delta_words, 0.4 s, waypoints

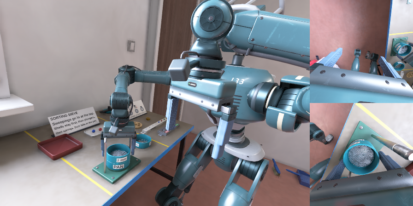R -105 374 553, 0 100 0, -98 1 -22, 99. L 89 148 295, 0 100 0, -61 0 79, 110. Base. Camera 439, 3 28 96, 100 -10 0

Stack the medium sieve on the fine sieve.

R left 2 up 110 away 14 tipaway 0 open 6 L right 0 B500500500
